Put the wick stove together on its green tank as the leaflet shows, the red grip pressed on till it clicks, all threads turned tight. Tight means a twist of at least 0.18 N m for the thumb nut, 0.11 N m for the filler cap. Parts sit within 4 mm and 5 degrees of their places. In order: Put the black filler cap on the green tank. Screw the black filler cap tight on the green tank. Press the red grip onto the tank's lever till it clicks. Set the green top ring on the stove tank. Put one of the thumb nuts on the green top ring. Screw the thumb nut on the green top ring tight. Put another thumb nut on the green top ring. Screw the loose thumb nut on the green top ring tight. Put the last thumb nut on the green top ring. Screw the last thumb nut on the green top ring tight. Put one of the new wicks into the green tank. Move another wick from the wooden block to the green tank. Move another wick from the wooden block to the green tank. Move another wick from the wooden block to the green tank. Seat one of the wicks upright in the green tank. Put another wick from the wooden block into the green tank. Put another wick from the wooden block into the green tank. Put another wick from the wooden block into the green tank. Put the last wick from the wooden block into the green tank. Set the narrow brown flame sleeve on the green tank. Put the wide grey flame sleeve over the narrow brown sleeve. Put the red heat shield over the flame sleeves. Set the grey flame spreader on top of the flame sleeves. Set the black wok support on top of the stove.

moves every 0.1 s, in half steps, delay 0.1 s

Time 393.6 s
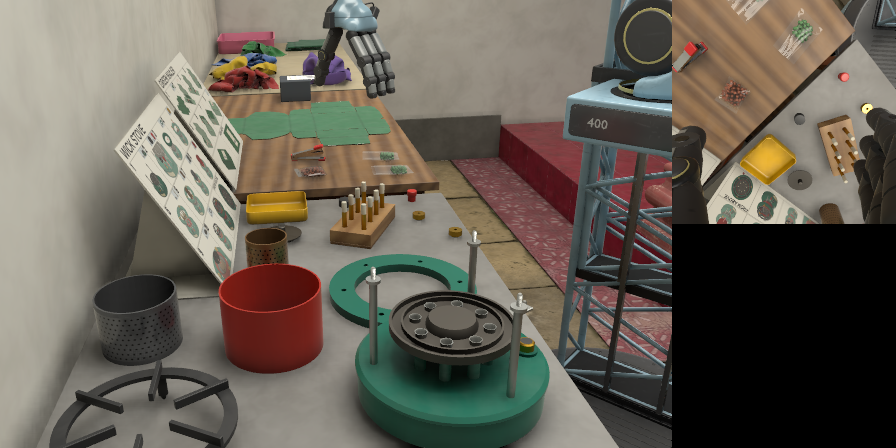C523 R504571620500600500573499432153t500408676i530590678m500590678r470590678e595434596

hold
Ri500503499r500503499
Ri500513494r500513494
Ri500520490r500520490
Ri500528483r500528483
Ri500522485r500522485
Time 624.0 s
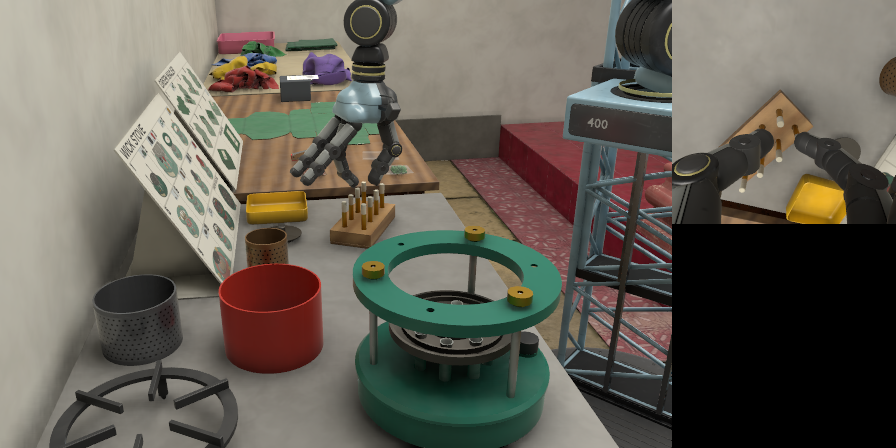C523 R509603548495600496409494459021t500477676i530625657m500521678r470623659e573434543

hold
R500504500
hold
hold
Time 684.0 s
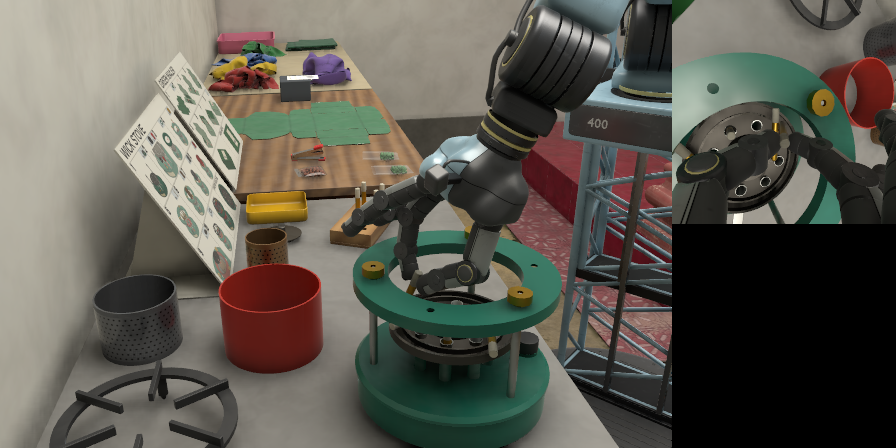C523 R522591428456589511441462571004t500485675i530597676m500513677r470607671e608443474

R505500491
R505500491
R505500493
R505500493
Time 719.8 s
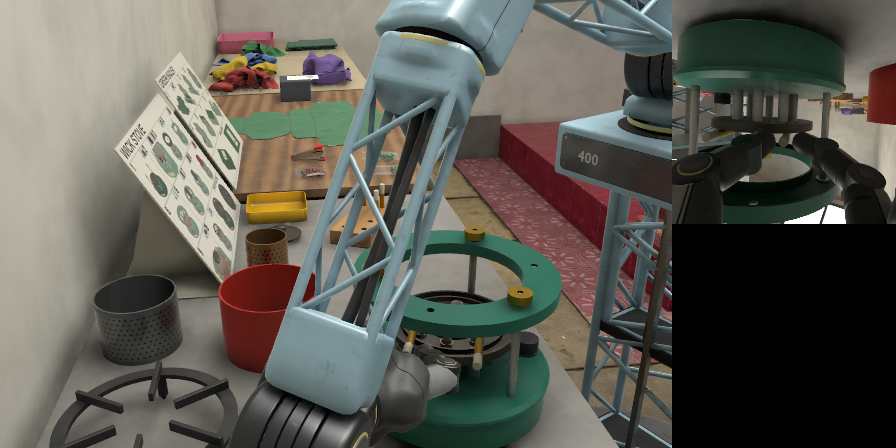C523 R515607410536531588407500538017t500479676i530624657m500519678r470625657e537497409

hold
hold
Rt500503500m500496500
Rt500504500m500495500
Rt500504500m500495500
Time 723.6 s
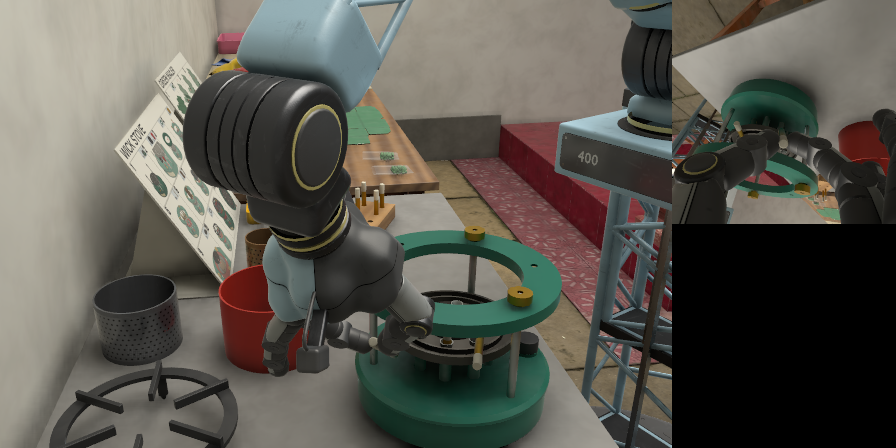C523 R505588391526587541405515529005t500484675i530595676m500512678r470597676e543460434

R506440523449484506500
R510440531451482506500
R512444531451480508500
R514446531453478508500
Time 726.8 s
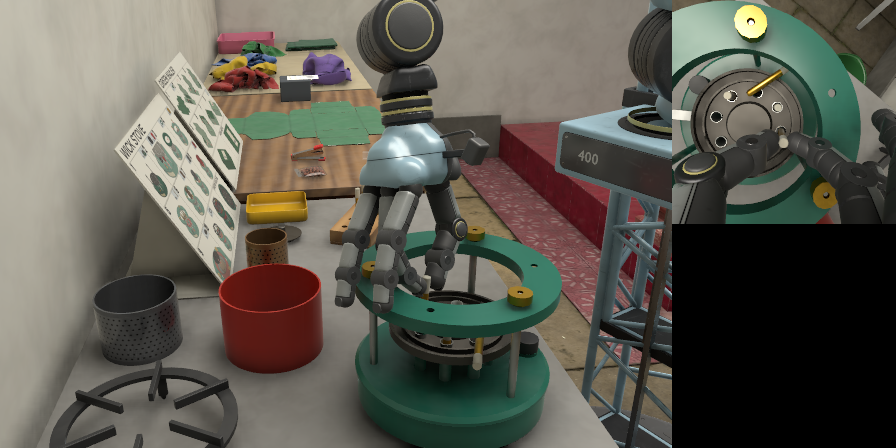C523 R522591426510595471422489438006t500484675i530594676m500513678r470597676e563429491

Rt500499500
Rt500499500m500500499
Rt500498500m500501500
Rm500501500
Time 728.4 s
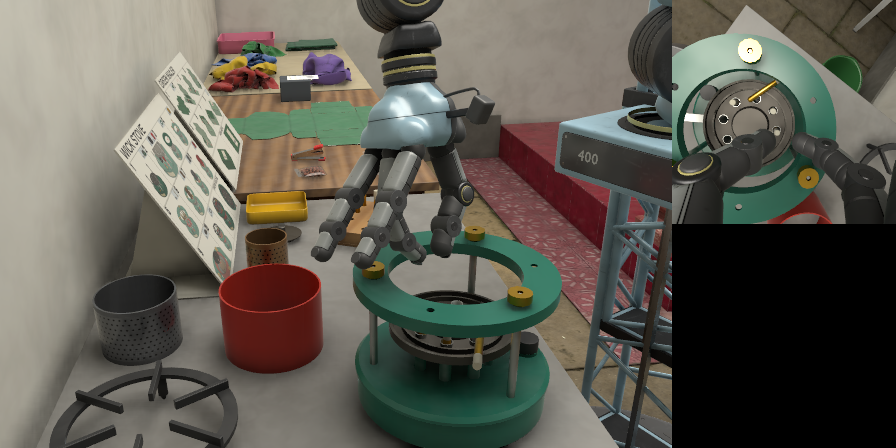C523 R523578423510596472421491440017t500479676i530620661m500519678r470625657e573424490

R506478448525518494500i500503497e497504464
R506486450529520492500i500503497e481510460
R506492452531520494500i500503497e471516456
R506496452533520495500e468520447
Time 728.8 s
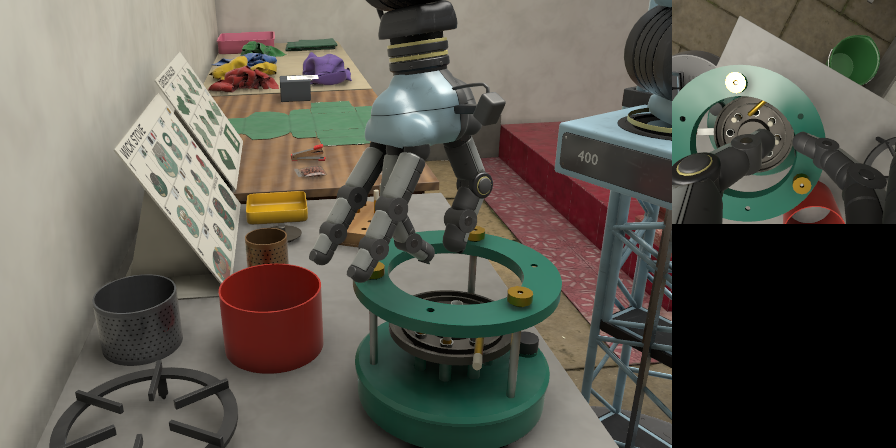C523 R524574413512599488413505450018t500479676i530617664m500519678r470625657e574424482

R506498452532520497500e469522437
R506498452534520499500
R506500454534520501500
R506502454538522501500i500506495
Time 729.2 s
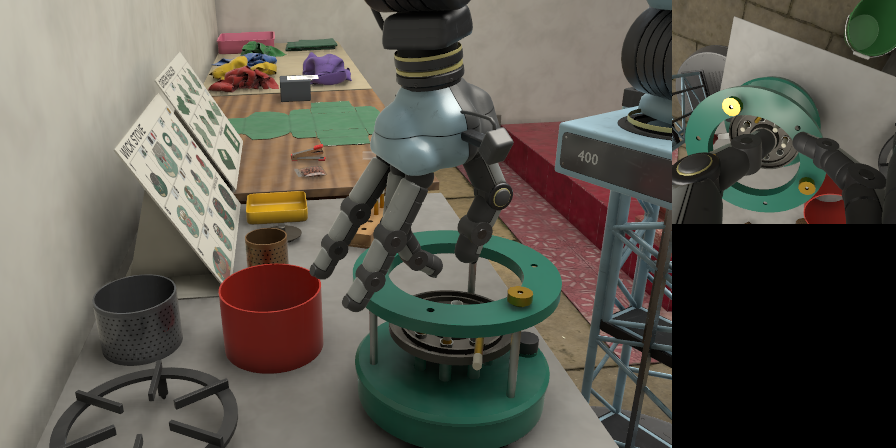C523 R525573404514598510407517466018t500479676i530616665m500519678r470625657e568428470

R506504450542522501500
R506508446546522504500
R508514444548522506500i500505496
R508522446550520506500i500505496
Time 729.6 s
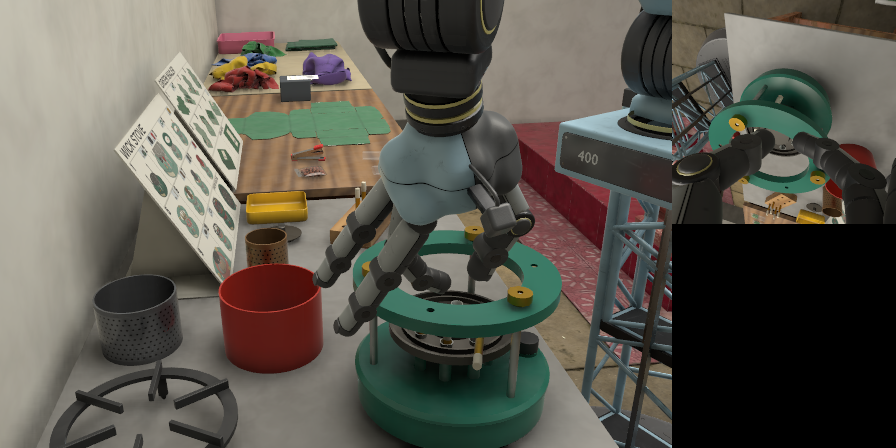C523 R526574395516592536403522488018t500479676i530618663m500519678r470625657e561437452

R508530450552518508500i500505496
R507540458552516508500i500504496
R508548469550512508500
R506556480548508504500i500503497
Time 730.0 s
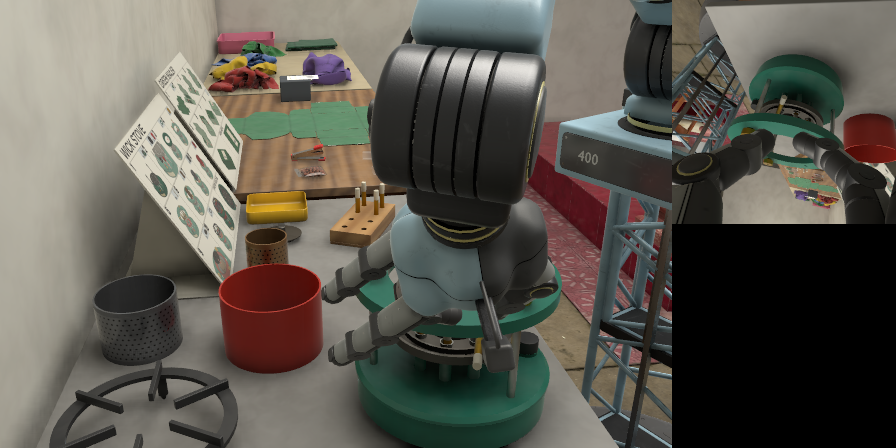C523 R528580386518575564402517508018t500479676i530622659m500519678r470625657e556454427

R505562492548504502500
R506566502546500498500i500503497
R505572510547498494500i500504496e501622412
R505576514545498493500e519624407
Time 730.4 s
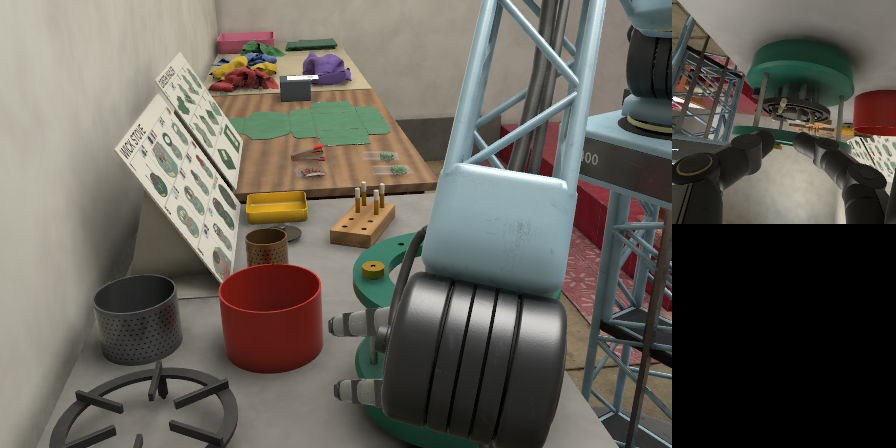C523 R529592385520551584402512516018t500479676i530621660m500519678r470625657e553476407

R507576519539498493500i500503497e530610420
R508564525528496496500
R508544531516498497500
R506526529i500503497
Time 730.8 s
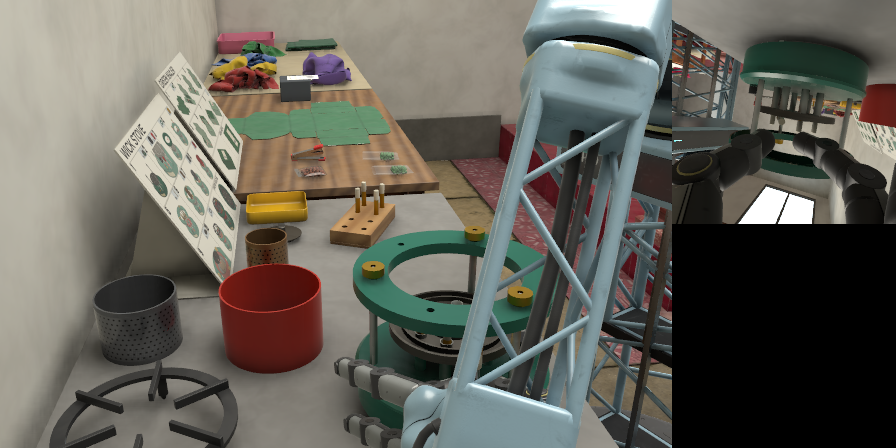C523 R530605389520528594402511517018t500479676i530620661m500519678r470625657e556498392

R506512527
R506508525
R505504516i500503497
hold
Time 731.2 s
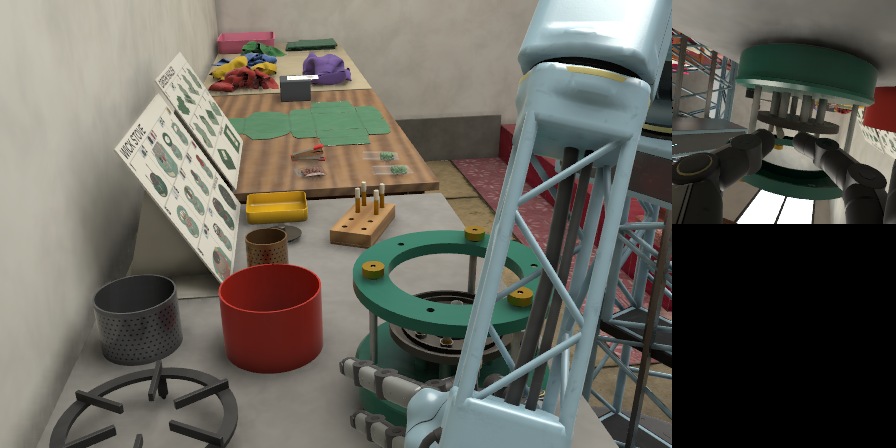C523 R532608394520526594402512517018t500479676i530619662m500519678r470625657e556499392

Ri500503497
Ri500506494
Ri500507494
R502498504
R503498508500498500500i500504497
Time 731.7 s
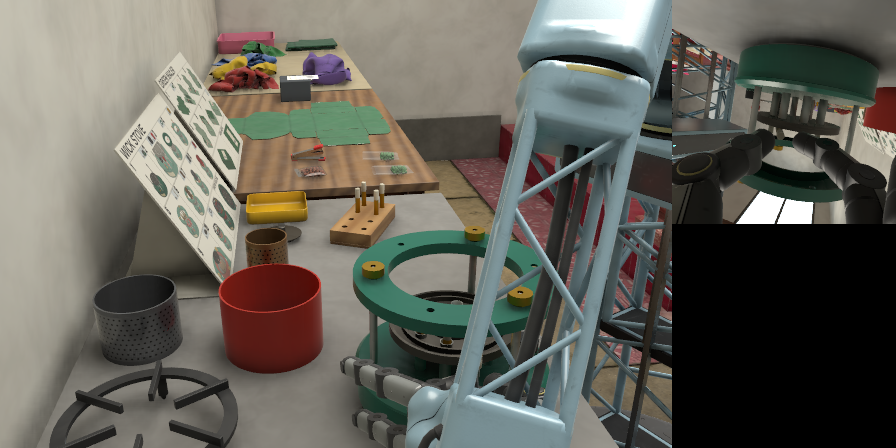C523 R532608395520527594402512517018t500479676i530619662m500519678r470625657e556499392

R503498512i500503497
R503498512502498500500
R503498512
R503498510
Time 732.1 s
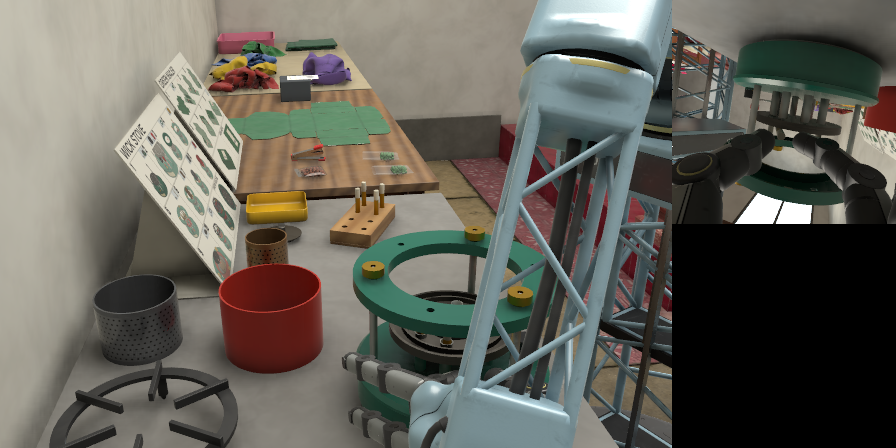C523 R532608397519526595402511516018t500479676i530624658m500519678r470625657e556497392

R503498510
R503498512
R503500512
R503500512
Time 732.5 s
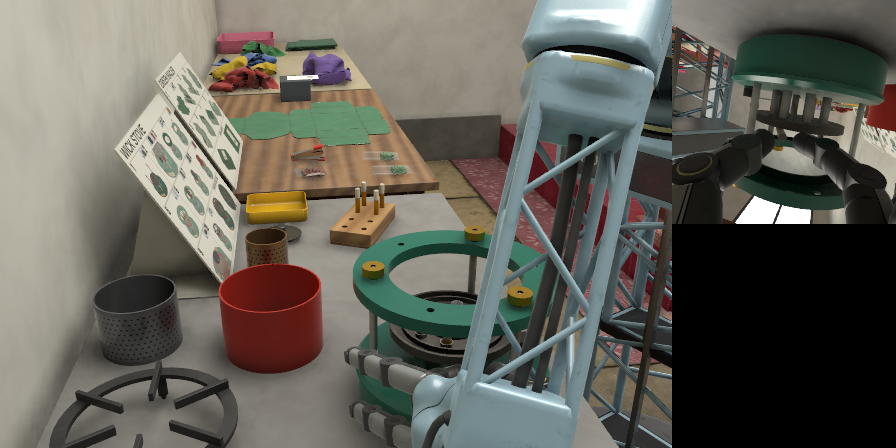C523 R533607399519526595402511516018t500479676i530625657m500519678r470625657e556496393

R501500512
R503498512
R503500512
R503500510
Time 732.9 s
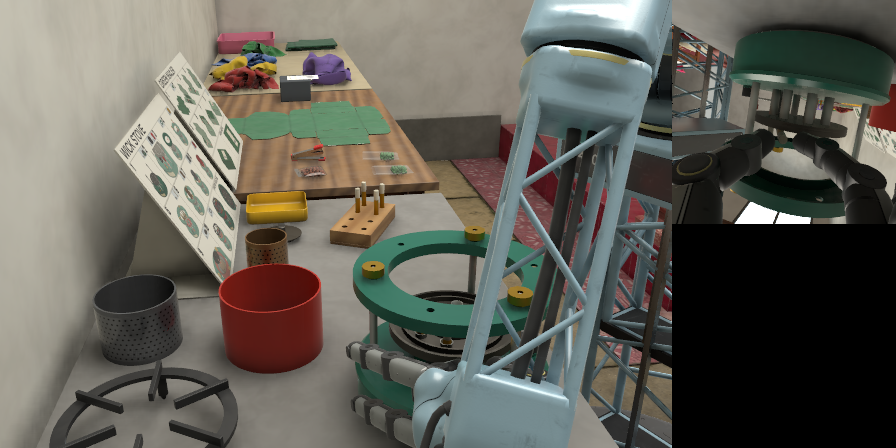C523 R534607401519526595402511516018t500479676i530625657m500519678r470625657e556495394

R501500510
R503500510
hold
hold
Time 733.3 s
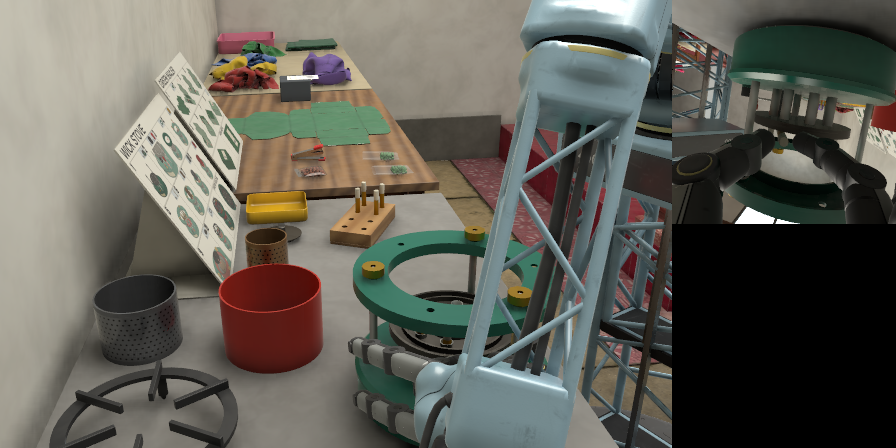C523 R534607403519526595402511516018t500479676i530625657m500519678r470625657e556494394

hold
Rt500503500m500497500
Rt500505500m500495500
hold
Rt500505500m500496500
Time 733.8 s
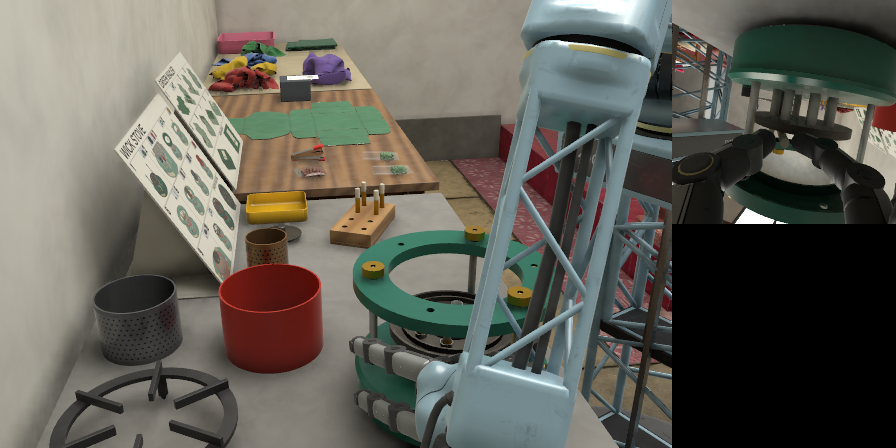C523 R534607404519526595402511516014t500481676i530625657m500517678r470625657e556493394

Rt500503499i500499501m500496498r500499501
Rt500506498i500494506m500490497r500495504
Rt500509496i500493506m500485494r500493506
Ri500493506m500487495r500493506
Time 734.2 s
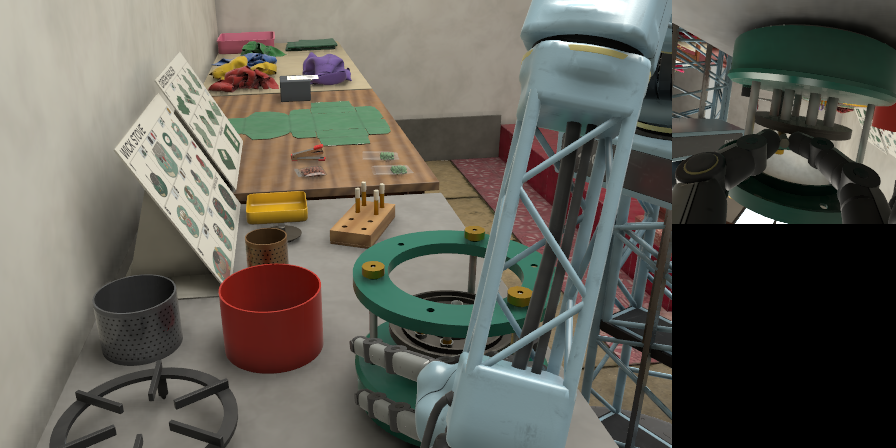C523 R534607404519526595402511516006t500484676i530623658m500513677r470623658e556493394

Rt500509497i500492506m500487495r500492506
Rt500509497i500492506r500492506
Ri500492506r500492506
Ri500492505r500492505
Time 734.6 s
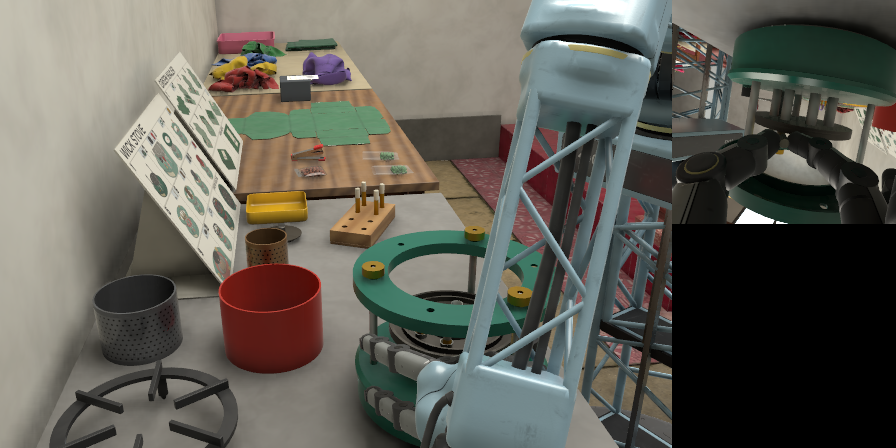C523 R534607404519526595402511516005t500485675i530614666m500512678r470614666e556493394

R500498502t500508497i500492505r500493505
R500496502
R498494498t500507497i500494503m500488495r500496502
R498494494r500502499
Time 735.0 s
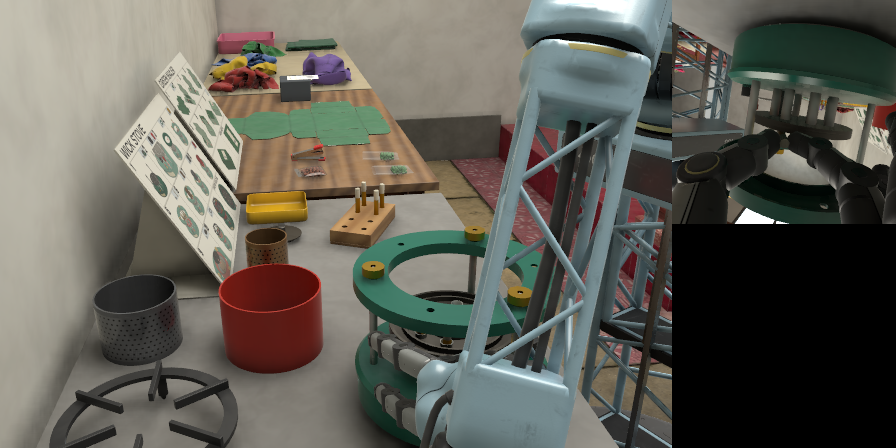C523 R534607404519526595402511516005t500485675i530605672m500513678r470606671e556493394

R498496494i500496502m500489495r500502498
Ri500496502r500499500
hold
R500500500i500496501m500488495r500495503
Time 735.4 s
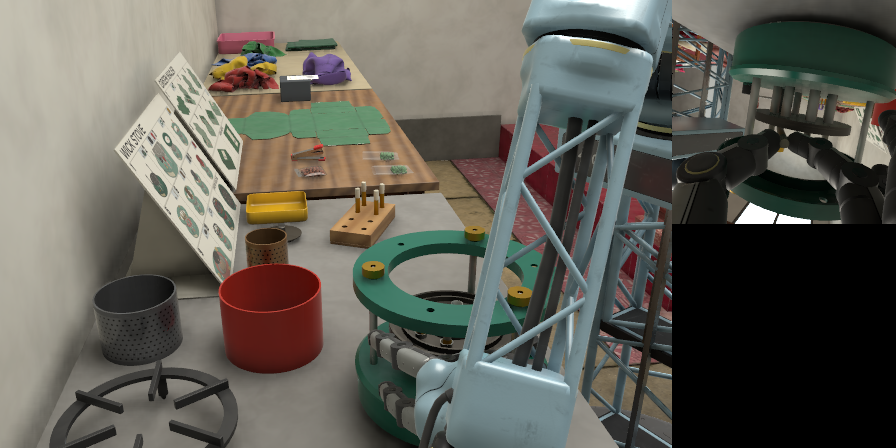C523 R534606403519526595402511516005t500485675i530599674m500513678r470605672e557493394

Rt500508497i500497501m500487495r500495503
R498500494i500498501
R495498486r500498501
R494498475
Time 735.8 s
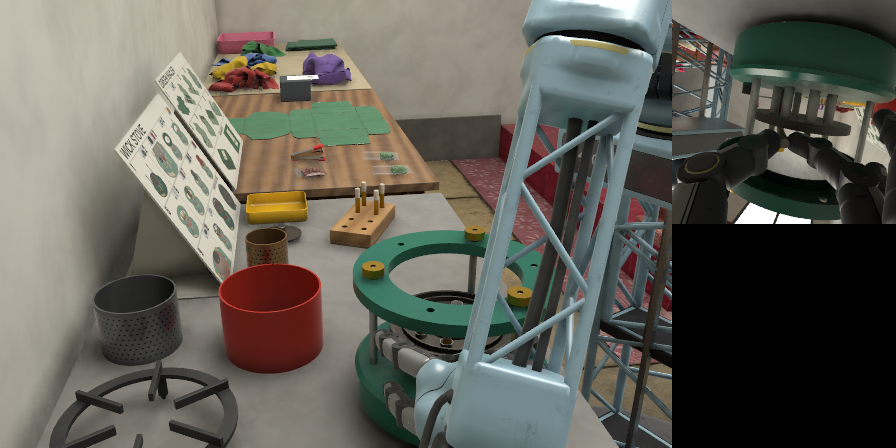C523 R534606402519526595402511516005t500485675i530595676m500513678r470600675e557493394

R493498467
R491496461
R489492459494500502500
R487486457486500503500e499486508
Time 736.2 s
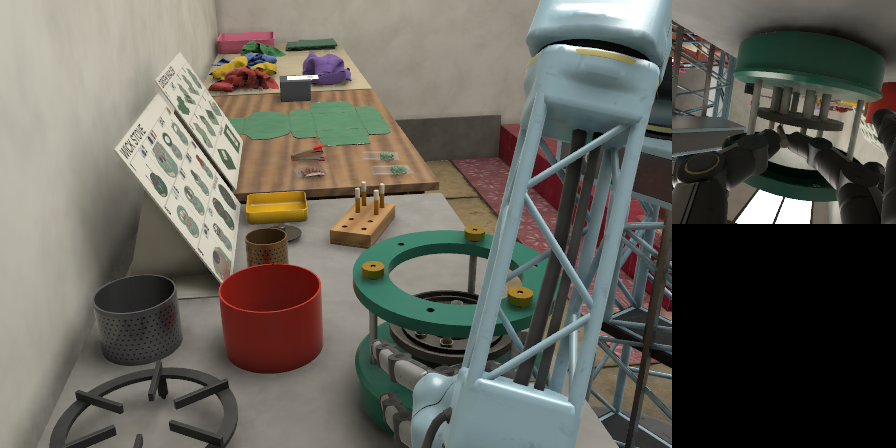C523 R532606396519526595402511516005t500485675i530595676m500513678r470599675e557496392

R488476453473500506500e500456520
R488466453463500509500t500507497m500488495r500499500
R490456453453498510500
R491450461449498510500r500499500e509388565
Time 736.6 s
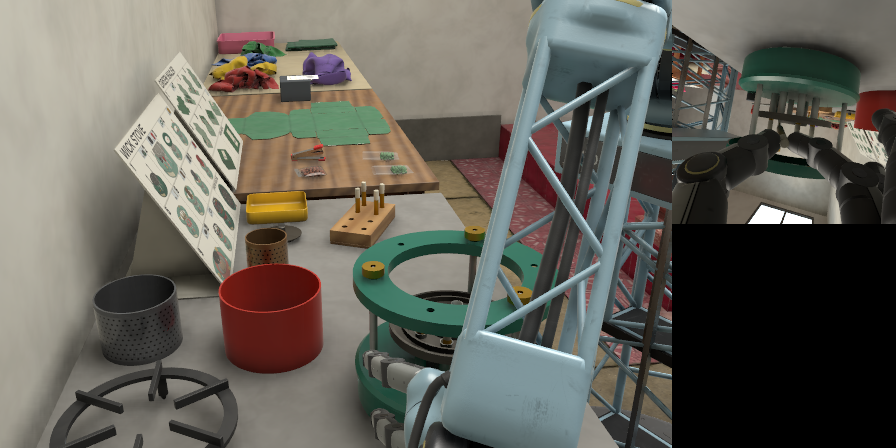C523 R530602386517542589402510514005t500485675i530595676m500513678r470599675e558489395

R492442473451498510500r500498501e506384579
R495438488453498510500e513384585
R500438500455498509500r500497501
R505438510457498507500
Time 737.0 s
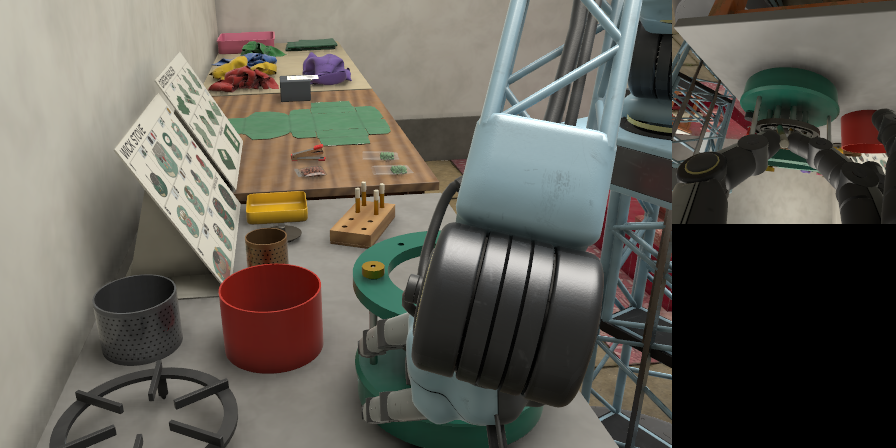C523 R528592380512570570401507509005t500485675i530595676m500513678r470597676e560466409

R505440518459496507500
R504440520461496507500
R506442523461496507500
R506444527461496507500
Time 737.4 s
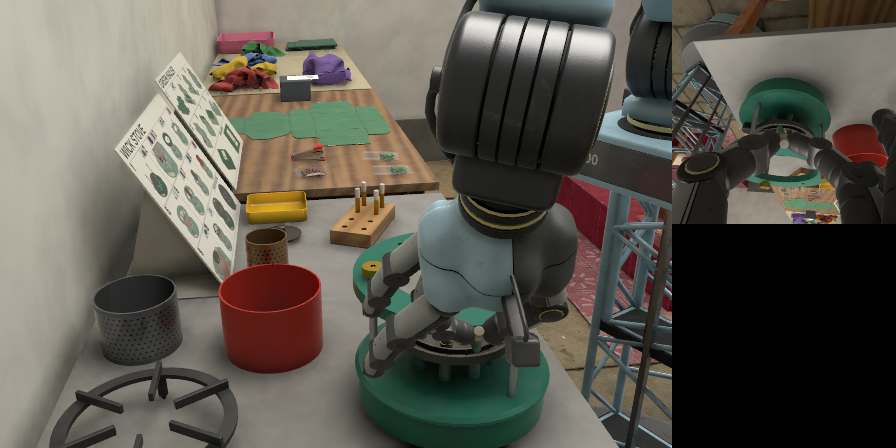C523 R529580382506588547400504505005t500485675i530595676m500513678r470594676e568445428

R505446533459494507500
R505450541459494507500
R502458552459494507500
R501466564459494507500
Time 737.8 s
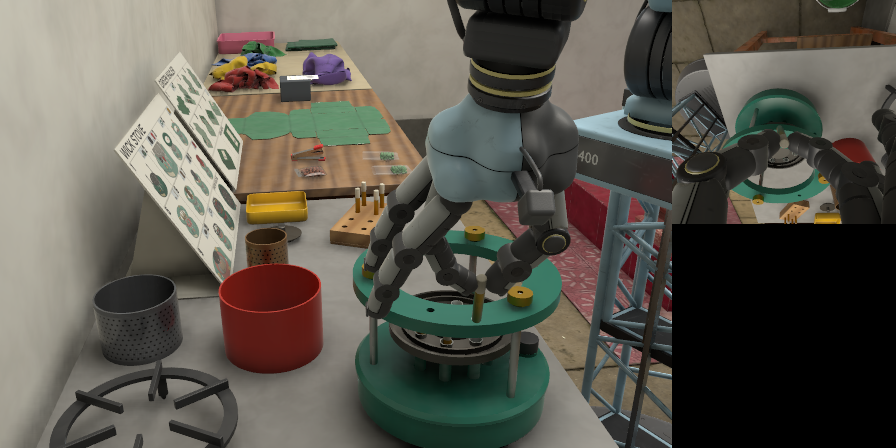C523 R530569388500598521400500500005t500485675i530595676m500513678r470594676e579429450

R498478572461492507500
R496488574463492507500
R496496574467492507500
R492500578473492508500
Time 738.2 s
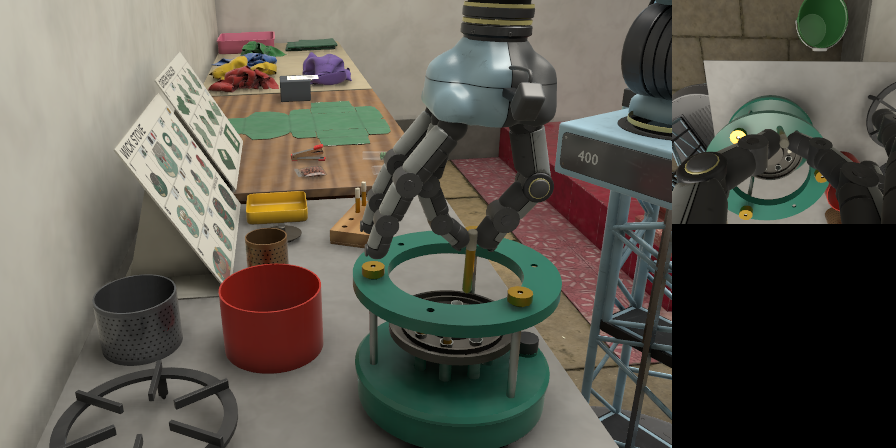C523 R530564401494600493400494495005t500485675i530595676m500513678r470594676e593419471

R490500579479490506500
R485502583490490505500
R483504587498488504500
R484510581502490502500
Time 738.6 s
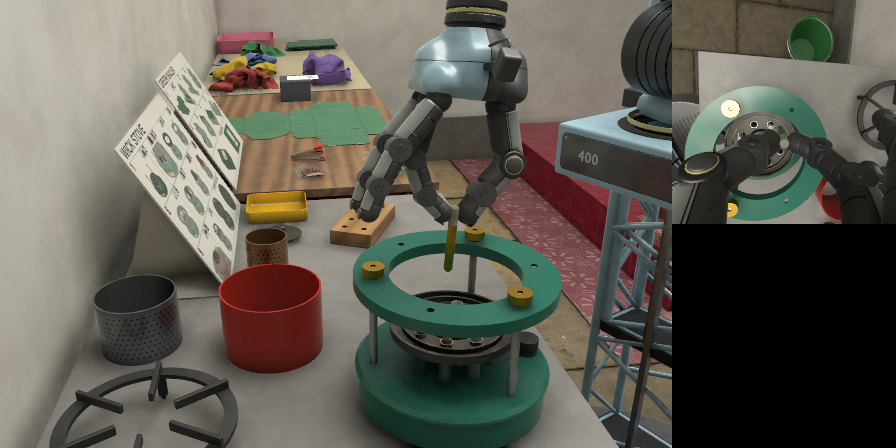C523 R527564417490597478401487490005t500485675i530595676m500513678r470594676e602416481

R484518571502492500500
R486532553502494500500
R489548537502496500500
R490560521
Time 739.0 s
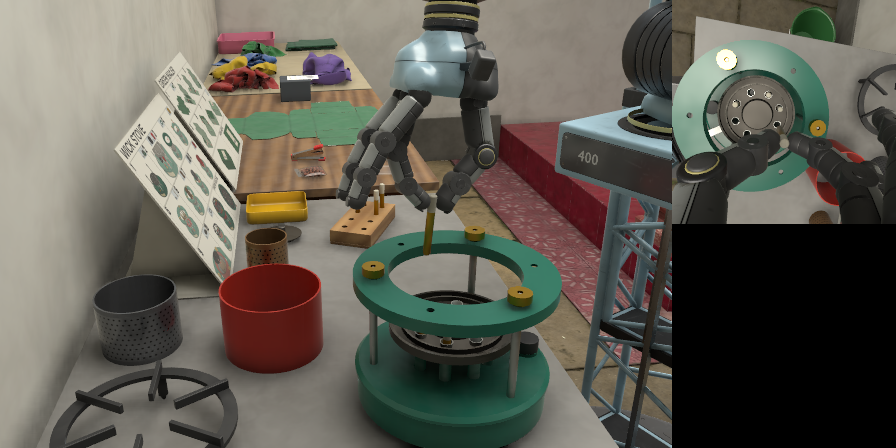C523 R524568431490597477402486484005t500485675i530595676m500513678r470594676e602416484

R493564510
R496556504
R498544502
R498532502
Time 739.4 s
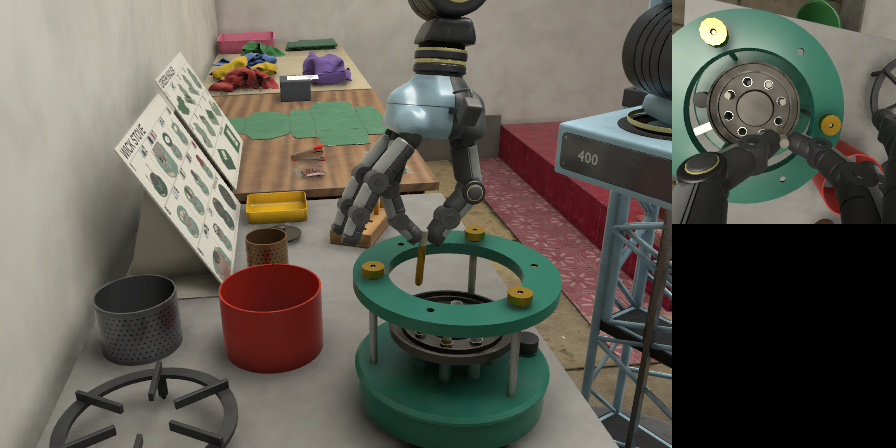C523 R523580434491597478402487483005t500485675i530595676m500513678r470594676e589419482

R498524502
R498514500
hold
hold
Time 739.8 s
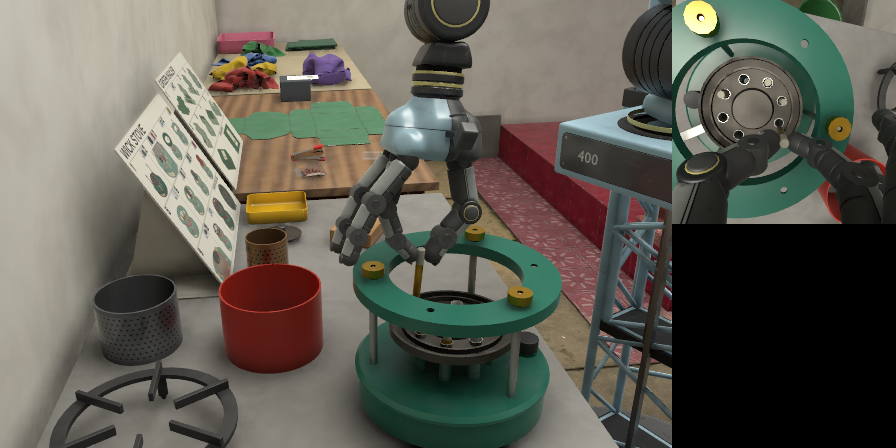C523 R522586434490597478402487483005t500485675i530595676m500513678r470594676e583420481

hold
R498512500498498500500
R498524498496496500500
R496526500
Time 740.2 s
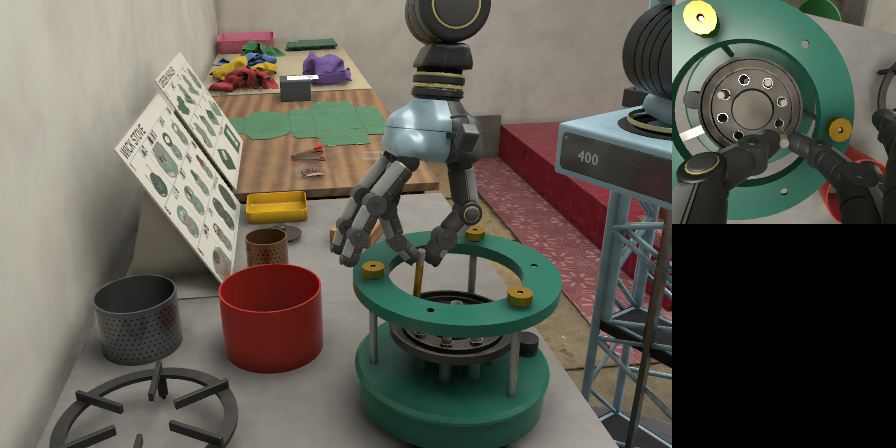C523 R522586434490597478403486482005t500485675i530595676m500513678r470594676e582421481

R498518500t500506498m500491497
R500514500498500500500t500502499m500497499
R500512500t500499500m500501500
R500508502
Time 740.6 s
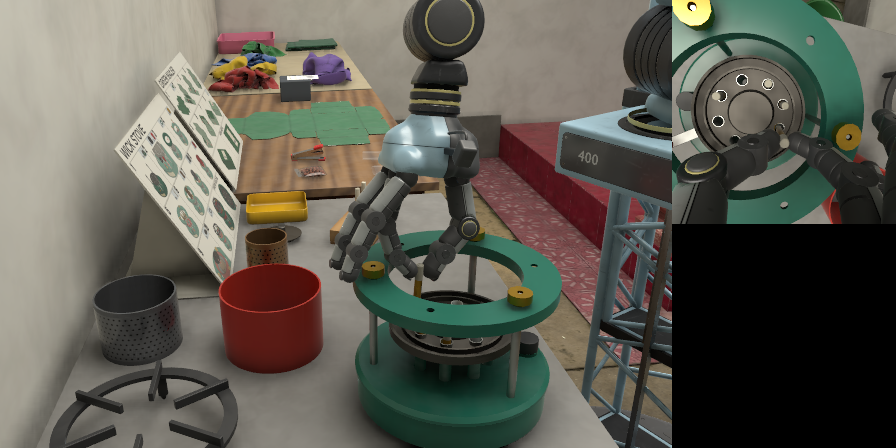C523 R522590434491597476403486481005t500485675i530595676m500513678r470594676e576423482

Rt500499500
Rt500499500m500500499
Rt500498500m500502500
Rt500498500m500502500
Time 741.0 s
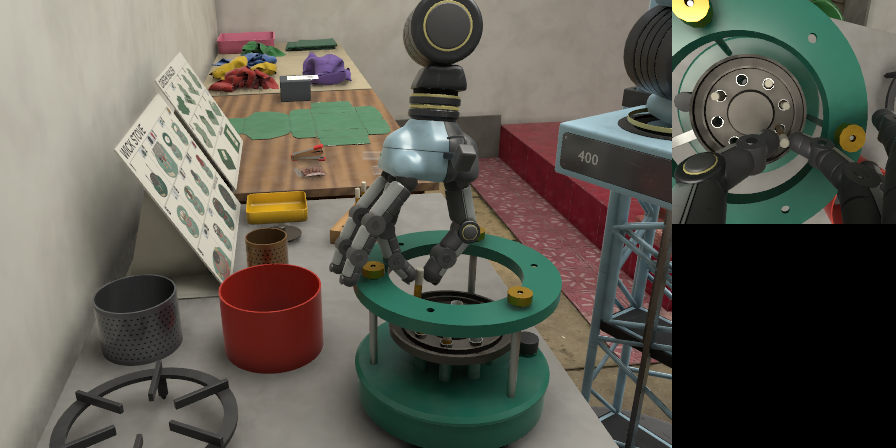C523 R522592434491597475403486481008t500483676i530595676m500514678r470594676e575423483

hold
Ri500514492m500501500r500515492
Rt500499500i500517491m500501500r500517491
Ri500517490r500517490
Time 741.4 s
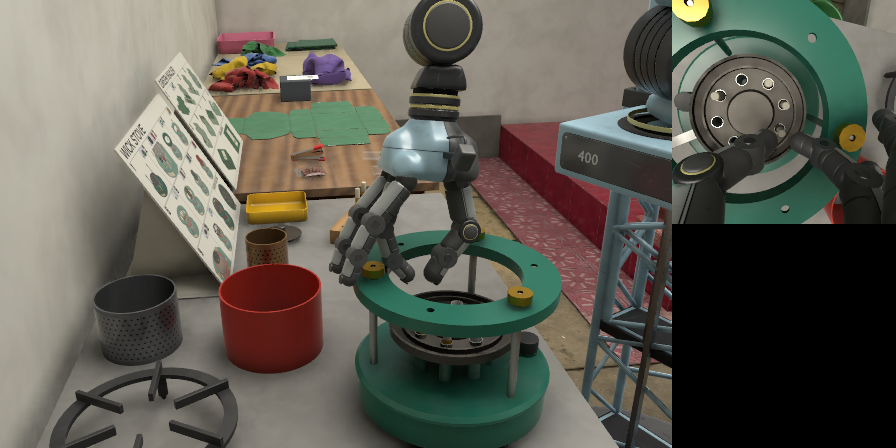C523 R522592434491597475403486481012t500481676i530597675m500516678r470597675e575423483

Ri500516489r500516489
Ri500512490r500514490
R500496500t500497500i500510492m500503500r500510492
R500480500t500496500m500504500
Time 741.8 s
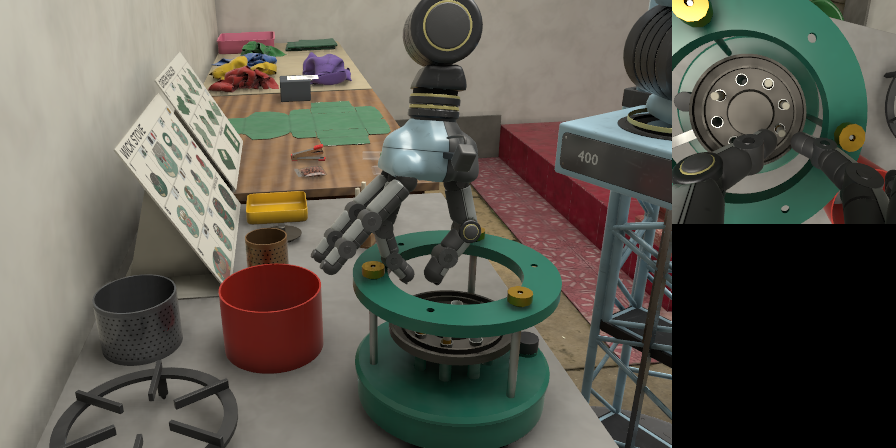C523 R522592434491597475403486481013t500481676i530619662m500517678r470620661e575423483

R500464504r500502498
R501450518502500500500r500504496
R497448536502498498500r500504496
R495460558504496498500
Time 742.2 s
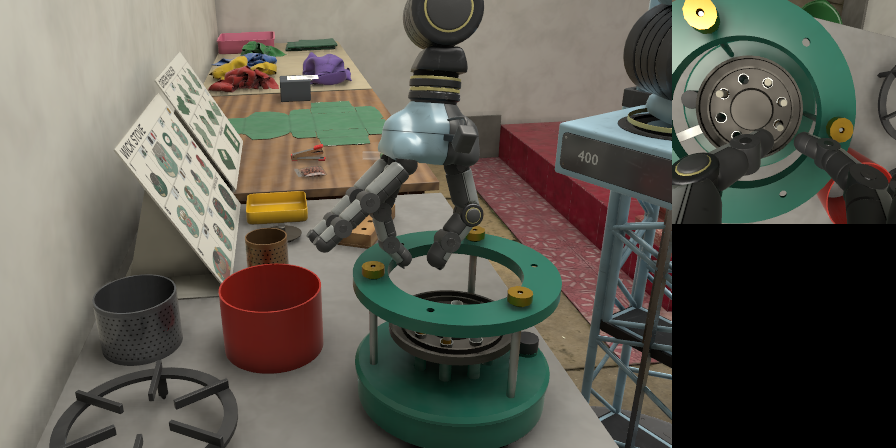C523 R522585435491597476403486481020t500477676i530625657m500521678r470622660e583421483

R496478582504496498500r500504496
R496498604506496498500r500503497
R495510622506496500500
R494522632508494499500
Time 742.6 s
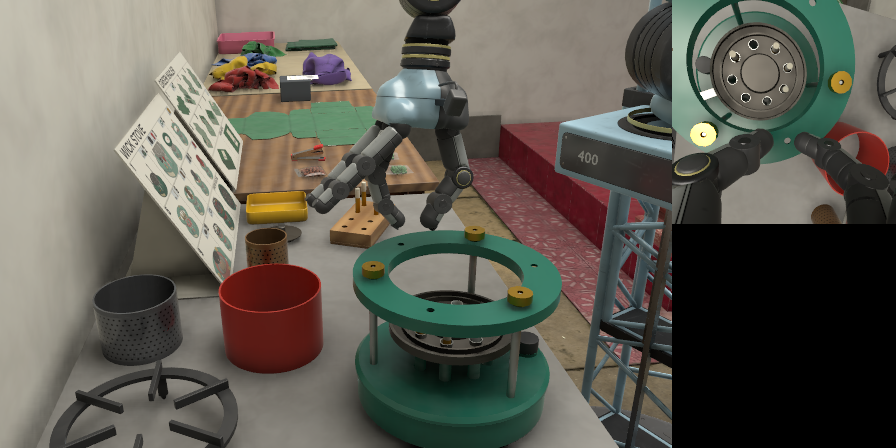C523 R521580451492597478403487478021t500477676i530625657m500521678r470622660e591418488

R493526636508494499500
R493526636508494499500r500503497
R493526638510494501500
R493526638510494501500
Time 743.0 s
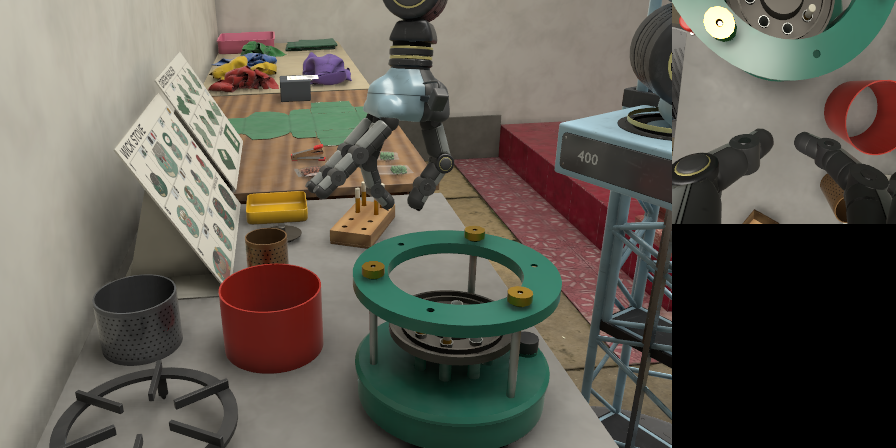C523 R520585479493598481404489474021t500477676i530625657m500521678r470621661e587419495

R493526636510494499500r500503497
R493526638510494499500
R493526638510494499500r500503497
R493526638510496501500r500503497
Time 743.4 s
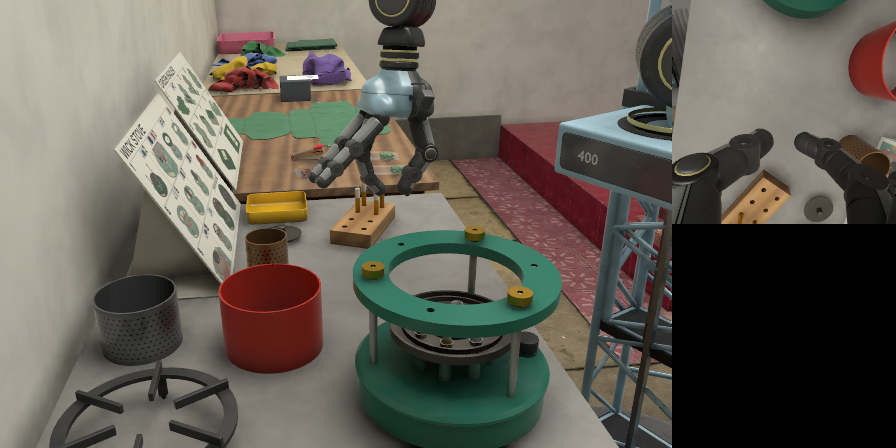C523 R519590507494599486406490469021t500477676i530625657m500521678r470619662e581422505

R493526638510494501500r500503497
R493526638510494501500r500507494
R491526638508494501500
R493526636508496501500r500508493
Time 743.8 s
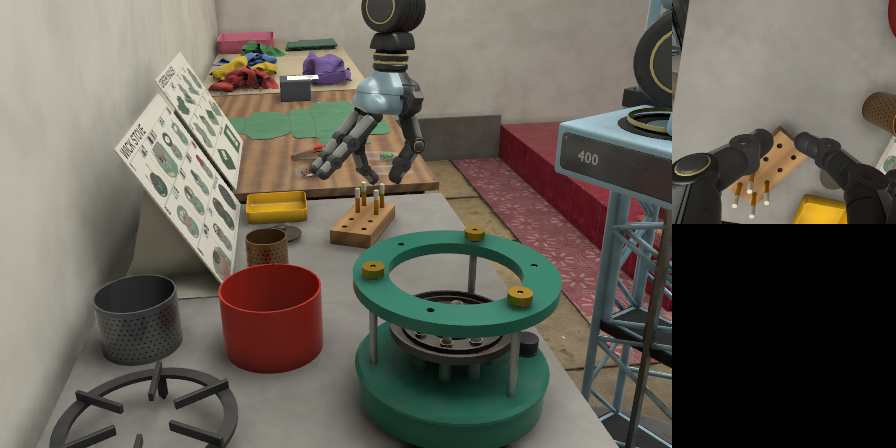C523 R517595535494599491407491464021t500477676i530625657m500521678r470618663e575426517

R494526630510496501500r500503497
R496530608510496501500
R496536582506496500500
R496542546504498500500
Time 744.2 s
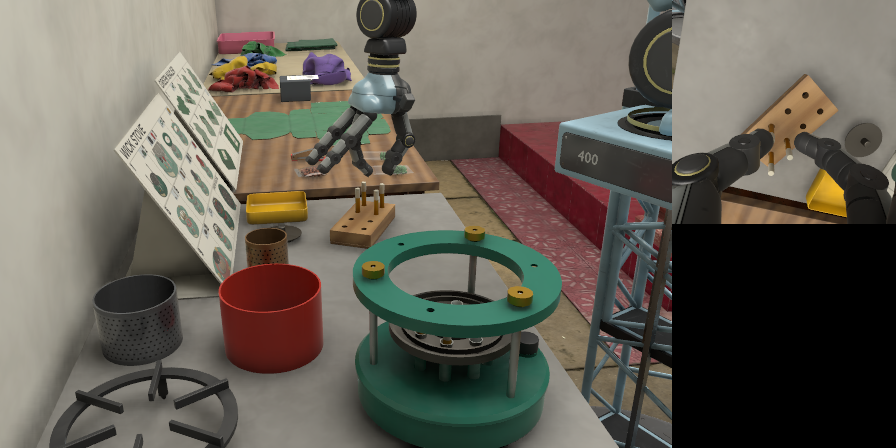C523 R516601561494600495408493461021t500477676i530625657m500521678r470624657e570432529

R496538520
R498522504
hold
hold
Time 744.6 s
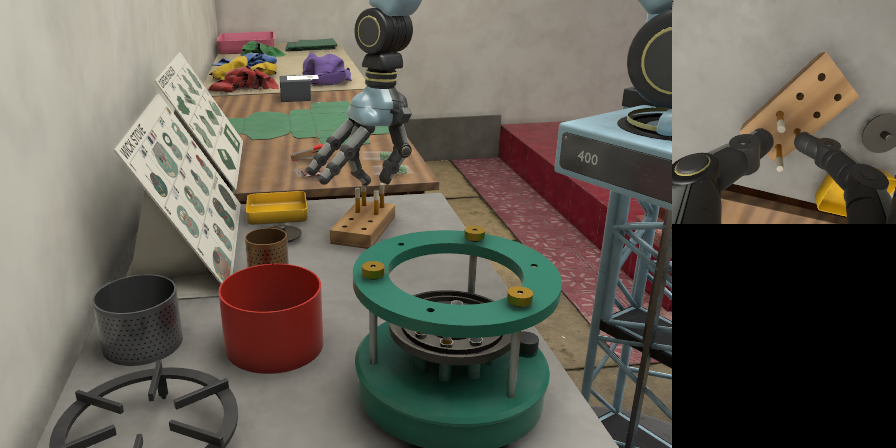C523 R516608568494600497409494460021t500477676i530625657m500521678r470625657e565437536

R500500498
R500506498
R500520498500498500500
R498532496t500502500m500498500
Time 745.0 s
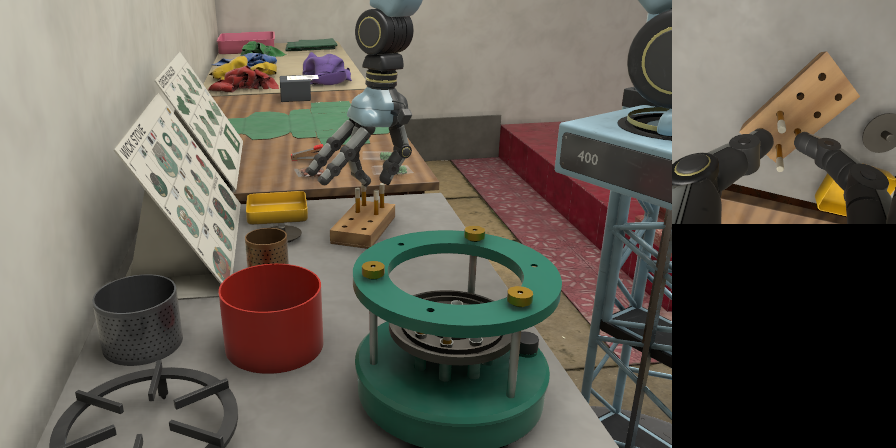C523 R516608568494600497409493460021t500477676i530625657m500521678r470625657e565437536

R500534498t500505500m500495500
R500528498
Rt500505500m500495500
Rt500505500m500495500
